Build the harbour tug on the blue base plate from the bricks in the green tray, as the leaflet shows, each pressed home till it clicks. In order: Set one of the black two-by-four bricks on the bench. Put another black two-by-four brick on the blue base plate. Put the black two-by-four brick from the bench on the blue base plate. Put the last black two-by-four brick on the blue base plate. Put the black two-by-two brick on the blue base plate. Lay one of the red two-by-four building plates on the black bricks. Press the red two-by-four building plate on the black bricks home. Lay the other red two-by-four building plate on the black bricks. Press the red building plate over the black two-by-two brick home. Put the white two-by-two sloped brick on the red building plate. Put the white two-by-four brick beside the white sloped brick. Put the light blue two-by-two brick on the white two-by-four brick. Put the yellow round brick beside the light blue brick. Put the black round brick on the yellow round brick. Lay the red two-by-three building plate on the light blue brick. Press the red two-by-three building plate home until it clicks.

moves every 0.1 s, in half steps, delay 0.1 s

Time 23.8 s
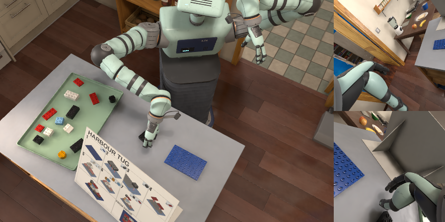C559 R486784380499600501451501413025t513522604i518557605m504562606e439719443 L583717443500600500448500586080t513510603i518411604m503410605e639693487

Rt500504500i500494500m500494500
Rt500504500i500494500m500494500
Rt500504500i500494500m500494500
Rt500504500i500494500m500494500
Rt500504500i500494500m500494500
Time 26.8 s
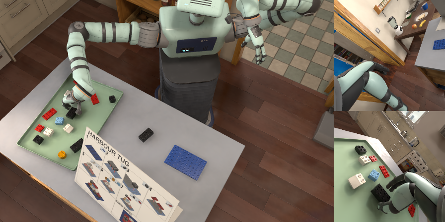C559 R395784421501600500406501535040t513513605i518565606m504566605e407730487 L583717443500600500448500586080t513510603i518411604m503410605e639693487

R481514512
R493510507
R498502504
hold
hold
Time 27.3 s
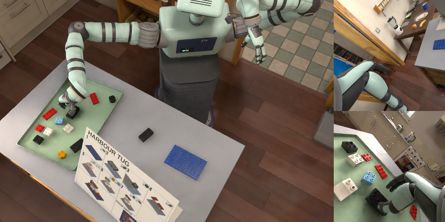C559 R390788424500600500409500542040t513513605i518565606m504566605e406731487 L583717443500600500448500586080t513510603i518411604m503410605e639693487

R506506503
R509516505498502500500
R507520505
R507520505500500500500
R504516504
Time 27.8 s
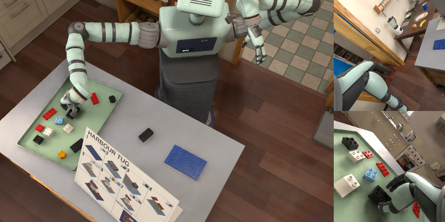C559 R391792424500600499410500543040t513513605i518565606m504566605e406731487 L583717443500600500448500586080t513510603i518411604m503410605e639693487

R502510502
R502504502
hold
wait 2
Rt500506500i500493500m500495500
hold
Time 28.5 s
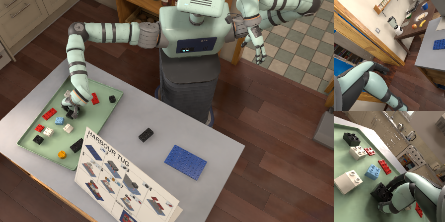C559 R391795424500600500409500542040t513513605i518565606m504566605e406731486 L583717443500600500448500586080t513510603i518411604m503410605e639693487

Rt500506500i500493499m500495500
Rt500505500i500492499m500495500
Rt500500499i500497500m500495500
Ri500499500m500495500
Rt500506499i500497499m500499499
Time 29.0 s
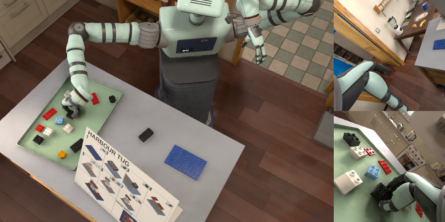C559 R391795424500600500409500542029t513517605i518558606m504559606e406731486 L583717443500600500448500586080t513510603i518411604m503410605e639693487

Rt501512498i500494498m500499499
Rt501517497i499491498m500498499
Rt501516497i499490498m500496499
hold
Ri500489497m500495498
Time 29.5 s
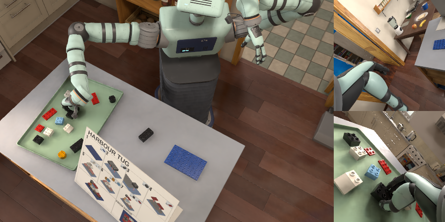C559 R391795424500600500409500542027t513519604i518558606m504559605e406731486 L583717443500600500448500586080t513510603i518411604m503410605e639693487

hold
hold
hold
hold
Re503492494
hold
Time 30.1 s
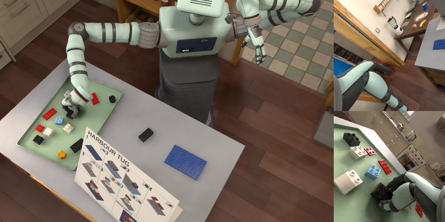C559 R391795424500600500409500542027t512519605i518557606m503559605e406731486 L583717443500600500448500586080t513510603i518411604m503410605e639693487

hold
hold
hold
Re500504498
R502492502e502504498
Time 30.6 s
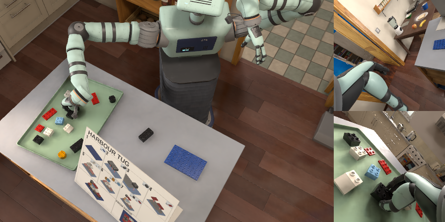C559 R391795424500600500409500542027t512519605i518557606m503559605e407730486 L583717443500600500448500586080t513510603i518411604m503410605e640692487

R502484502e502500498
R502474502e502496500
R506462501e502496500
R518456496500496500500e504494498
R535458488500484500500e505494495
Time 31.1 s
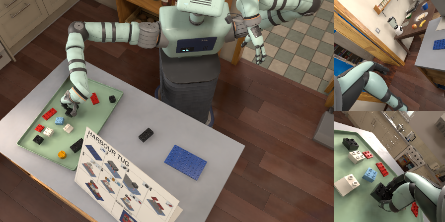C559 R392789424500600500409500542027t512519605i518557606m503559605e406730487 L583717443500600500448500586080t513510603i518411604m503410605e639693487

R554466478500468500500e505494491
R571480470500452500500e507494487
R586488464500440500500e508488483
R594494461500434500500e508496479
R596496461500432500500e505502475
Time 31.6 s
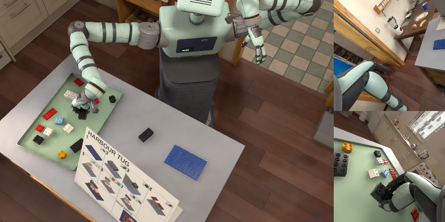C559 R410783416500600500400500502027t512519605i518557606m503559605e407728485 L583717443500600500448500586080t513510603i518411604m503410605e639692487

R596498459500430500500e505504471
R598496456500430498500e504504469
R598496458500430498500e504514465
R598496458500430498500e497560458
R598498458500428496500e499570456 Le500502496
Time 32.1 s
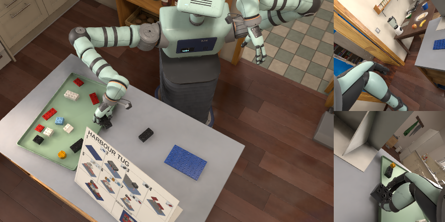C559 R436783404499600500419499441027t512519605i518557606m503558605e409730478 L583717443500600500448500586080t513510603i518411604m503410605e639693487

R602500456500424496500
R599500454498428498500
R600496456498428498500
R600496458500428498500
R598496458500430498500
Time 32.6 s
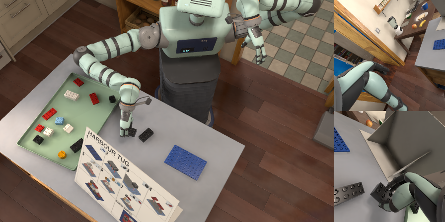C559 R463784392500600501474501403027t512519605i518557606m503558605e411745465 L583717443500600500448500586080t513510603i518411604m503410605e639693487

R598496456500430498500
R598498456500430498500
R598498456498430498500t503515496i499490497m500496499
R598496458498430498500
R596496459498430498500
